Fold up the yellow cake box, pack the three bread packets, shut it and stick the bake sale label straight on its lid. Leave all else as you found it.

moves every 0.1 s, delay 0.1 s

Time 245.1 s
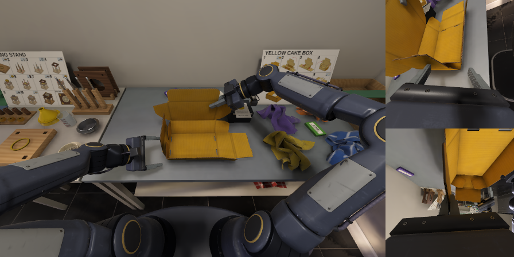C551 R518603368422561511501519402002e594554290 L469628327564562546507554416093e422536245 E500550

L506498535
L501499541
L501499538
L504497524501504503500
L507495510501508506500
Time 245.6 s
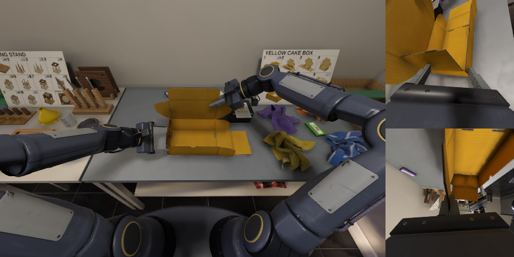C551 R519603369422561515498521402003e594553289 L472628345564563545507553416094e420537262 E500550

L508495502502507504500
hold
L503499501502501500500
L503499501
hold
L504499501501502500500
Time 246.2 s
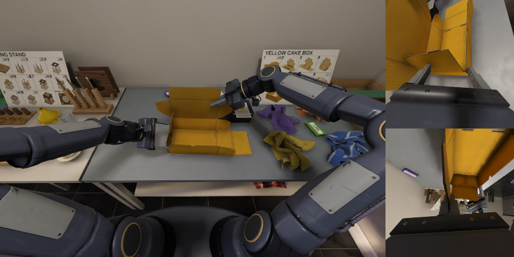C551 R520603369422561516497521402003e594552288 L473627346563566540498554416094e420538264 E500550

L509500501501507502500
L516502500501513504500
L524503499501516505500
L528504499500517504500
L521510498499516505500
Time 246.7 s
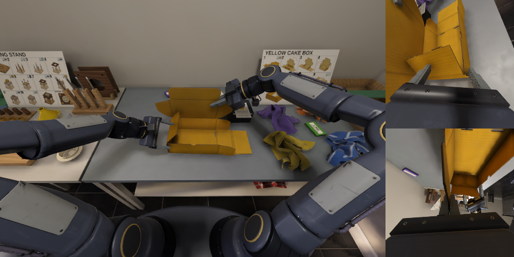C551 R519603369422561515498522402003e594552288 L478628346565569531484553417094e420538269 E500550

L510517498499514508500
L499522498500513511500
L493523497502512513500
L489517492503510514500
L488510486504510516500
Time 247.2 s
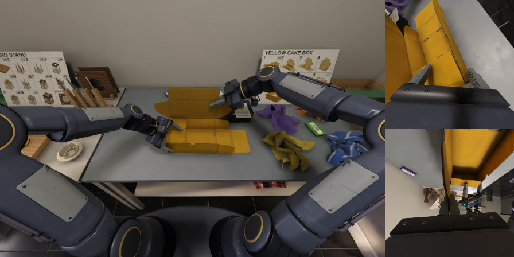C551 R518603368422560514498521402003e594553289 L482635344559580513456545423093e424540280 E500550

L490503487505511515500
L492502492506511514500
L492502499507512511500
L493502503509514508500
L493502505510515507500
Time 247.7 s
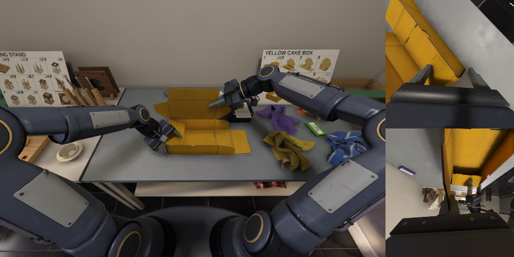C551 R518603368421560513500521402003e594553289 L477638340540591512431539438093e426538277 E500550

L494501506510515507473
L496499510509514507500
L498496513509514507500
L500495514509514507500
L500496514509514507461
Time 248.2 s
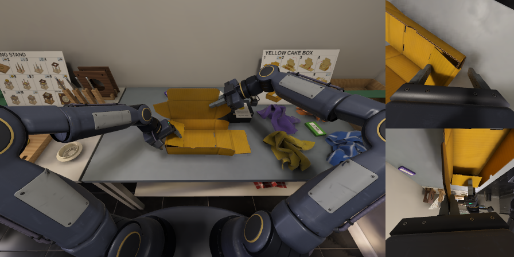C551 R518603368421560513500521402003e594553289 L475638346533593519412537469083e427538278 E500550

L500497514508513508500
L501497513508512509500
L502497512508512509500
L502498513507511510491
L499502517507508512500
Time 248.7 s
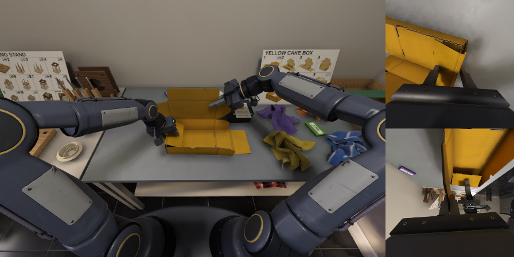C551 R518603368421560513500521402003e594553289 L476636352525593525404528494052e429538280 E500550

L497505522507504514491
L496511519507500514500
L497514514507497512500
L497515511506497509500
L497514511506497506495
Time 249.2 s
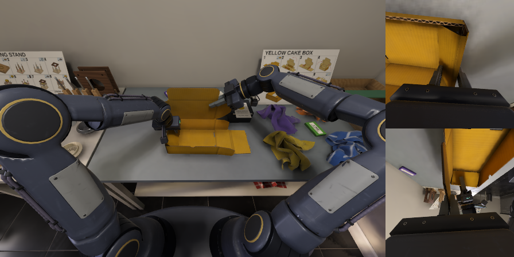C551 R518603368421560514499521402003e594553289 L474640361506594534400505502035e439539286 E500550

L496508502
L495502492501499501470
L493498491
L493498495
L497498498
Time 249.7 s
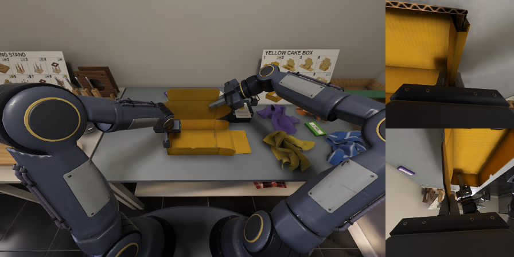C551 R518603367421560512501520402003e594553289 L472643362500592539400500499009e443539287 E500550

L498497499
hold
hold
hold
R500502507492500499509 L499501499502501499509e497500500
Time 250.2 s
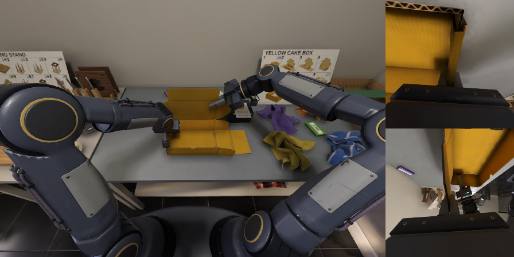C551 R518603367421560511501520402002e594553289 L472643362499592539400499499009e443538286 E500550

R500501515484500499500 L500503499503501499500e499500500
R501502519480500499500 L499505499504501500500e502500500
R501503519480501500500 L499507500505501500500
R501504519480501500500 L499510500506500500500
R501504518480500500500 L499509499504500500500
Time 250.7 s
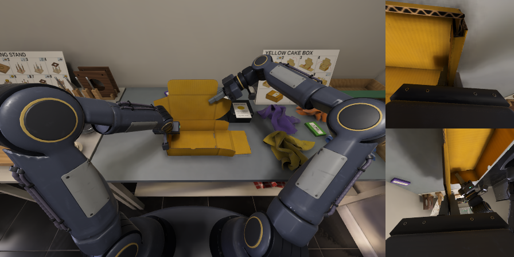C551 R518602375421561494501491400003e590560303 L472645362500590543400500499009e443538287 E500550

R500504514485500500500 L499506498502500500500
R500503509490500500540
R500502504495500500540
R500500501499500500527
hold
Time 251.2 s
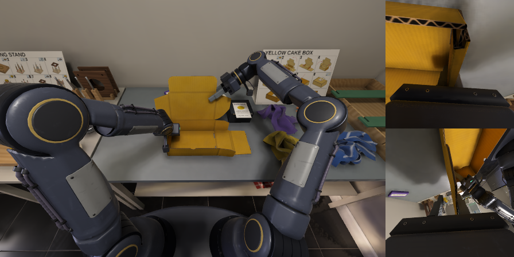C551 R518604380421559481501471404039e583569315 L472646362500589545400500499009e445538286 E500550

R503497500500501500500
R518486503498503499500
R534473506497505498500
R540469504496506497500
R535473498495507497497
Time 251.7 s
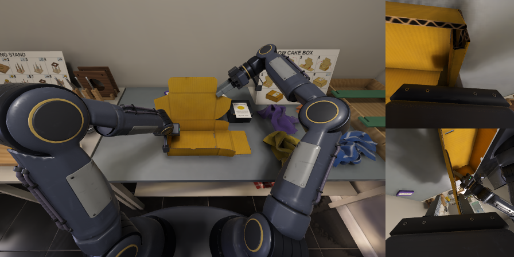C551 R528597382421560484496469405044e584568315 L472646362500589545400500499009e445538286 E500550

R524482484493510496496
R513491471491513494500
R506496462489514493497
R503499460489515494500
R502502461490515494497
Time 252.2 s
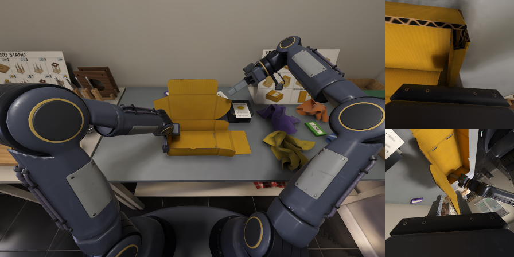C551 R537590371425565490473456415037e589558301 L472646362500589545400500499009e445538286 E500550

R502505461489515493500
R499512464489515493497
R495519466489515493500
R494524467489515493497
R493524469489515494500
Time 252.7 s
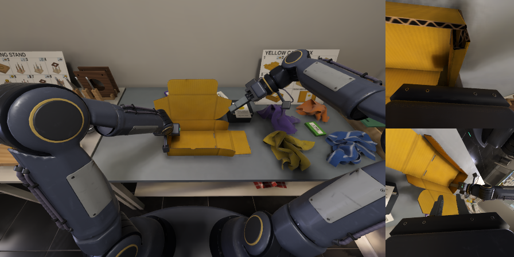C551 R537597352431572498445446436028e588544278 L472646362500589545400500499009e445538286 E500550

R491525471489515494497
R488525472490515493500
R483524474490515493497
R479525476489515493500
R477525477489515493497
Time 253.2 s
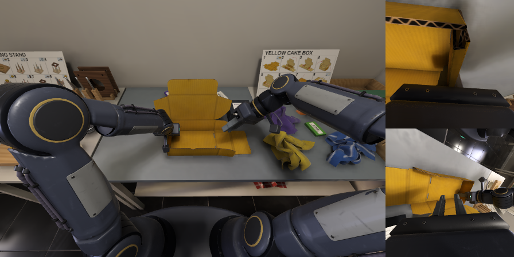C551 R530610338440580501425444465022e583539265 L472646362500589545400500499009e445538287 E500550

R477525477489515493500
R478525478489515494497
R478528480490514494500
R479536487494509496497
R480540495497504498500 L499503499
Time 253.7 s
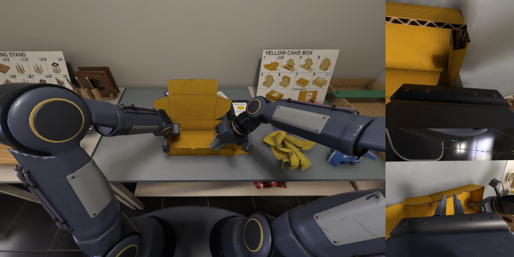C551 R519625327449586500414449497013e581538265 L472646362500589545400500499009e445538287 E500550

R488528503499502500497 L499504499
R496510508 L499505499
R500500510501500500497 L499506499
R500499510 L499507499
R499499506500500500497 L499507499
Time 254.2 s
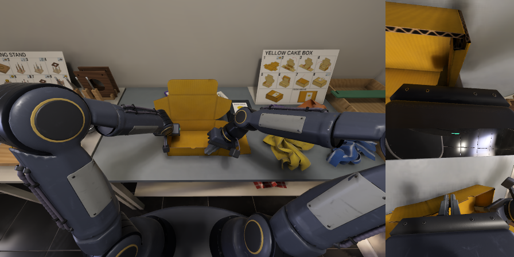C551 R515635330450587500413450499004e582541277 L472646362500589545400500499010e445538287 E500550

L499507499501500500512
R499499501
hold
hold
hold
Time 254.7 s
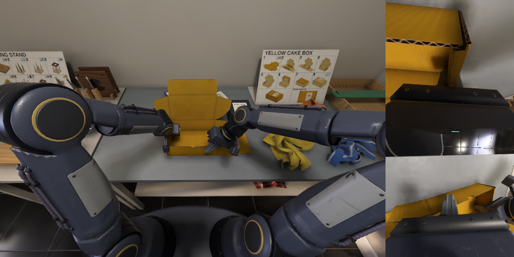C551 R515635331450587500413450500000e582541278 L472647362500590544400500499016e445538287 E500550

hold
hold
hold
R509500489500500508500 L498494498495500501500
R519501479500500516500 L498484494488500501500
R527502474500500518500 L500483495491501500500
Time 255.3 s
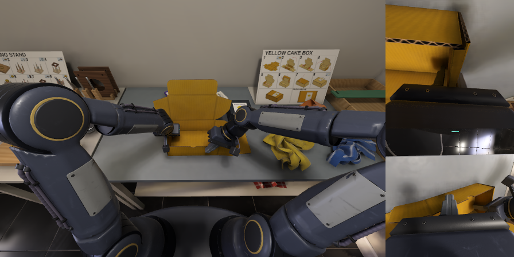C551 R516635330447585499415447499000e583541276 L472646361499591540400500499022e444539288 E500550

R530503477500499516500
R539507483500499510500
R546509491501500504500 L500499500500500500478
R537505508
R522500526
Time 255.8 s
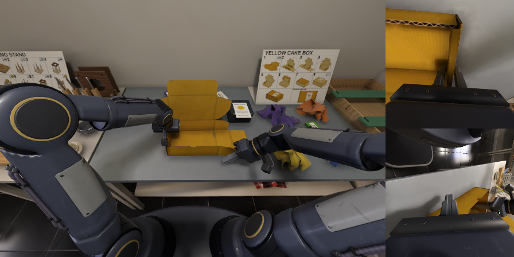C551 R534638320429570500430429499000e588541266 L472642360500595533400500500022e440539287 E500550

R511498537499499496500e514513523
R505497539499500494500 L499500499
R496497537500500492500
R486497535501500490500 L499500499500500500500
R477498528501500489500
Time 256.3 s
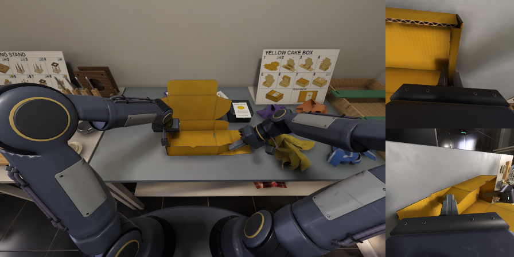C551 R540637337434575499425434499000e592546276 L471642360499595533400500499009e439539287 E500550

R470498521501501490500
R468498511501501491500
R467499503501500492500
R471500495501500492500
R473500489500500493500
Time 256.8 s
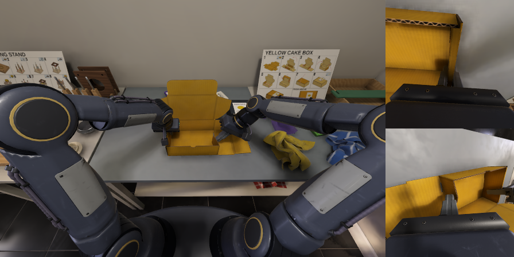C551 R526637347448585499415448499000e586547286 L471642360499595533400500499009e440539287 E500550

R478500484500500493500
R485498485500501495500
R497490497502506501500
R511482511503512507500
R518478517503514510500
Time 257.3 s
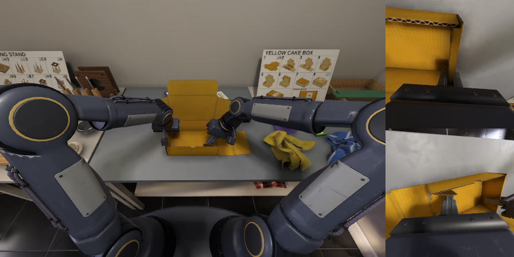C551 R517635342456590502410456502000e580543284 L472642360500595533400500500009e440539287 E500550

R520479518503514511500
R524485516503515511500 L498500499
R528493512503515510500 L497500499
R531498510503514510500 L495500499
R532500510504514510500 L495500499
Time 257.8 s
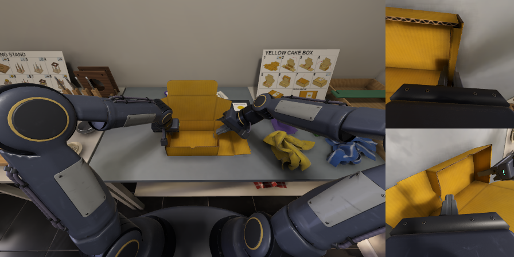C551 R529627351443580520423439521000e585542274 L471642360500595533400500500009e439539287 E500550

R532501512504515510500 L495500500
R529503515503514510500 L496500500
R522506527502512508500 L497500500
R514509541502510506500
R503510547502506504500
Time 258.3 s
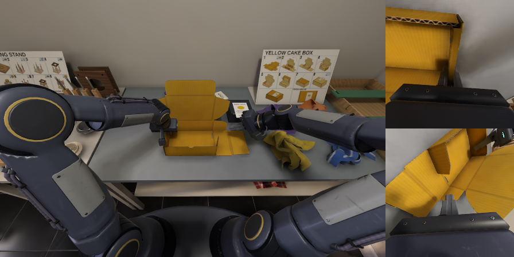C551 R544628360437567539442426534000e590544273 L469642360500595533400500500009e438539287 E500550

R494511545 L499500499
R482516531
R475519511
R482512491502496498500
R493504480503491497500
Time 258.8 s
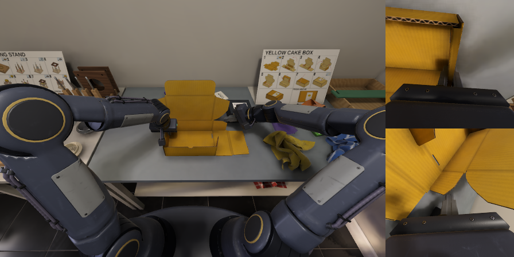C551 R540636377437564543447423536000e593553290 L469642360500595533400500500009e438539286 E500550

R500499475504488496500
R501498476504488496500
R497498479504488496500
R494499482504487496500
R491499484504487496500
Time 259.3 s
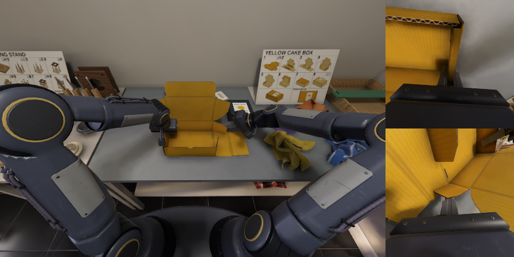C551 R538637367434566535436425520000e594552286 L469642360500595533400500500009e438539286 E500550

R490499484504488496500
R488498486505488495500
R486498489505488493500
R484498490504489491500
R483499491504490491500
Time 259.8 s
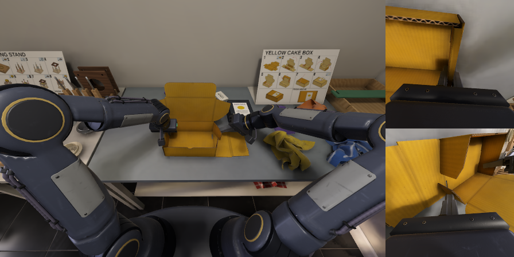C551 R533637360433570526428431499000e593550285 L469642360500595533400500501009e438539286 E500550

R477499493506491489500
R471500497508493487500
R470500504509498487500
R474500509509502488500
R479499513509504489500
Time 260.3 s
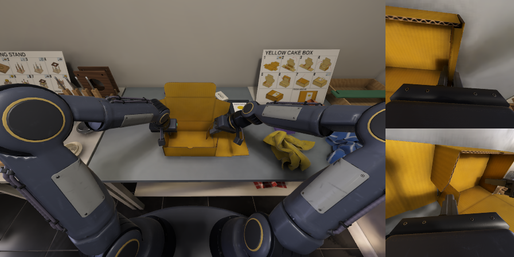C551 R520637359446579527416449482000e584546286 L469642360500595533400500500009e438539286 E500550

R483499514508504491500
R489499510505503495500
R496499503502501498500
hold
hold
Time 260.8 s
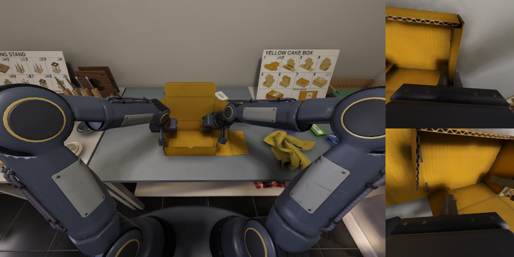C551 R513637364458582538409462482000e573542289 L469642360500595533400500499009e438539286 E500550

hold
R509483487
R520468475
R530466470500499502500
R536475471498498504500
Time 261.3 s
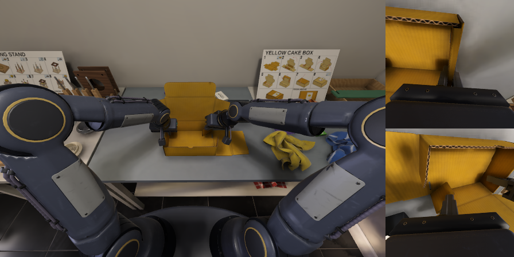C551 R517631359458582538409462481000e576540280 L469642360500595533400500499009e438539286 E500550

R542485474497497506500
R546491476497497507500 L500500500500500499500
R549494477497497508500 L499500500500500496500
R550495478497496508500 L498500499500500493500
R549500482497496507500 L497500499500500491500
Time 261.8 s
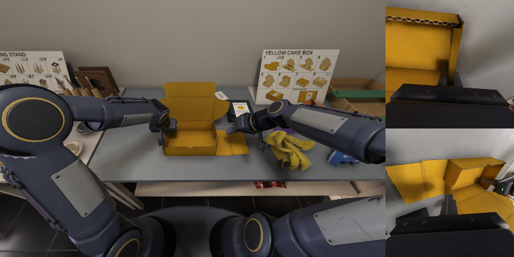C551 R540623346448579533415452480000e580537259 L469642360502595533400502500009e437539286 E500550

R551505486498497507500 L497500499500500490500
R551510489498497507500 L497500499500500490500
R550516491497497506500 L497500499500500491500
R532530494 L498500500500500494500
R510541497
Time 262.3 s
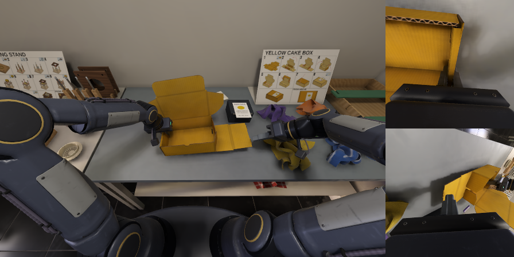C551 R566626339436573526423441477000e584539262 L468642360518593533402519500009e429540285 E500550

R488532499500500500500
R475509500
R475485503 L500500499500500501500
R484469506 L500500499500500502500
R487466507498501498500 L501500499500500503500
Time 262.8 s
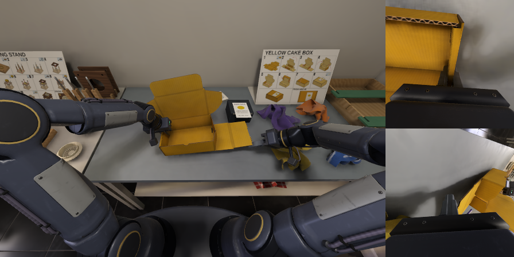C551 R561635339436572526424440477000e586541267 L468642360519593533402520500009e429540285 E500550

R485471507496501497515 L501500499500500504500
R482478509495501496500 L501500499500500506500
R481485511496502495535 L502500499500501507500
R478491512496502495500 L502500499500502508500
R477496511496501496540 L502500498500502508500
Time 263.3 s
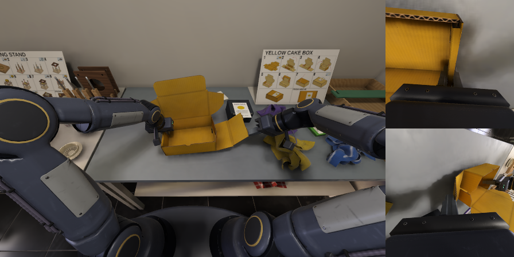C551 R554622344441577522419443482000e582538263 L468642360511594533401512498009e433539285 E500550

R475501509495501496540 L503500498500502508500
R475504507496501496540 L503500499500502506500
R476503506498501496529 L502500499500501504500
R475500505499501497522
R470498504500501498500
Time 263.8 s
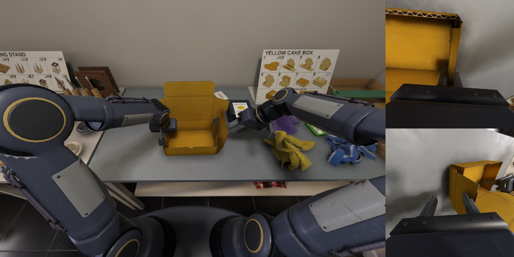C551 R541623349447583517415449488069e582539269 L469642360499595533400500498009e439539286 E500550

R463499502500500498500
R460507503500500498500
R462514505500501498485
R476516504501501497500
R491512500501501496500 L500500499500501500500
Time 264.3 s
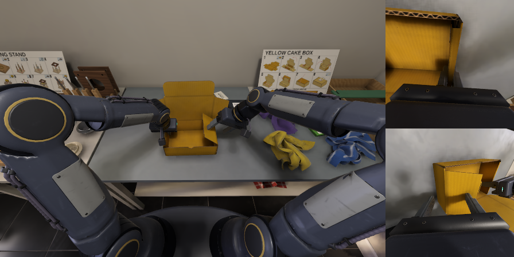C551 R524625351451586517413452489077e579540277 L469642360499595533400500499009e439539286 E500550

R500507499
R501504499500501497486
R501507502501502493500
R499512506503503487494
R499514508505503484500
